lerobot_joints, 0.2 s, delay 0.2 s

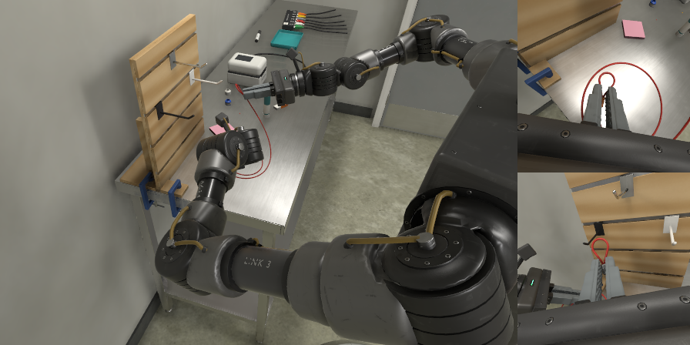R joints 76 53 -102 107 12 -12 -103, 649 -177 1138, 72 67 -18, 68 -73 1, 7. L joints 56 9 -65 88 -46 -54 -91, 631 -60 1003, 62 -38 -68, -53 -85 0, 8. Torso joints 849. Base. Camera 110 523 1652, 42 -61 -67, -80 -60 3
{"right_j1.pos": 76.4, "right_j2.pos": 53.3, "right_j3.pos": -102.0, "right_j4.pos": 107.4, "right_j5.pos": 12.0, "right_j6.pos": -11.8, "right_j7.pos": -103.1, "right_grip.pos": 7, "left_j1.pos": 56.4, "left_j2.pos": 9.1, "left_j3.pos": -65.3, "left_j4.pos": 87.9, "left_j5.pos": -45.6, "left_j6.pos": -54.1, "left_j7.pos": -90.7, "left_grip.pos": 7, "t1.pos": 849.0, "forward.pos": 0.0, "left.pos": 0.0, "turn_left.pos": 0.0}

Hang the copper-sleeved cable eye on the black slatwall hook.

{"right_j1.pos": 75.3, "right_j2.pos": 52.2, "right_j3.pos": -100.4, "right_j4.pos": 104.9, "right_j5.pos": 13.9, "right_j6.pos": -17.2, "right_j7.pos": -102.6, "right_grip.pos": 0, "left_j1.pos": 59.5, "left_j2.pos": 10.2, "left_j3.pos": -77.4, "left_j4.pos": 94.4, "left_j5.pos": -21.1, "left_j6.pos": -68.7, "left_j7.pos": -91.0, "left_grip.pos": 0, "t1.pos": 849.0, "forward.pos": 0.2, "left.pos": 0.0, "turn_left.pos": 0.0}
